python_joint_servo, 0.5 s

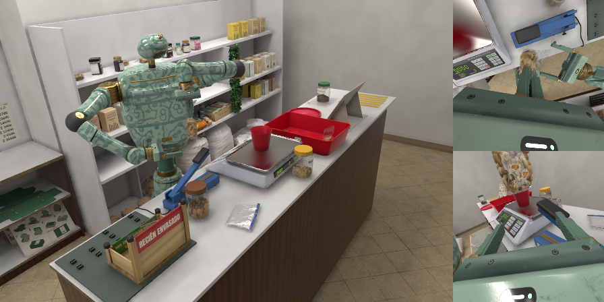R joints 88 38 -128 107 46 42 1, 390 -3 208, 10 99 -4, 100 -10 1, 100. L joints 109 28 -84 109 143 -120 122, 389 79 369, 14 0 -99, -3 -100 0, 2. Torso joints 531. Base. Camera 1914 -338 942, -84 32 -44, 38 92 -5
right.servo_j([1.528, 0.671, -2.239, 1.864, 0.807, 0.736, 0.014])
right.gripper.move(0.100)
left.servo_j([1.908, 0.480, -1.463, 1.905, 2.495, -2.089, 2.129])
left.gripper.move(0.002)
torso.move(0.531)
base.move(0.000, 0.000, 0.000)

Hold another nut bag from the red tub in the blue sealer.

right.servo_j([1.527, 0.669, -2.236, 1.868, 0.813, 0.729, 0.010])
left.servo_j([1.909, 0.487, -1.461, 1.912, 2.495, -2.088, 2.130])
left.gripper.move(0.000)
base.move(0.037, -0.062, 0.000)
